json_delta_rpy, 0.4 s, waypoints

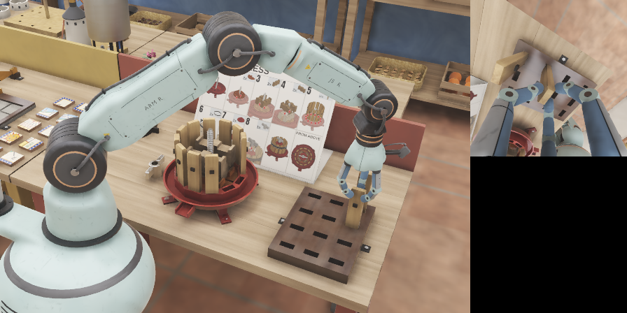R 365 -498 147, 0 0 -100, -100 0 0, 21, tips 0 -18 147, 17 10 147, -16 9 147. Base. Camera -660 -647 946, 74 35 -58, 44 -90 2

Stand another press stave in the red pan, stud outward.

{"arm": {"position": {"x": 0.0, "y": 0.0, "z": 2.0}, "grip": 0.00, "thumb": {"thumb_x": 0.0, "thumb_y": 23.1, "thumb_z": -13.7}, "index": {"index_x": -26.8, "index_y": -16.6, "index_z": -18.4}, "middle": {"middle_x": 27.6, "middle_y": -16.1, "middle_z": -19.4}}, "base": {"forward": -0.1, "left": 0.1, "turn_left": 0.0}}
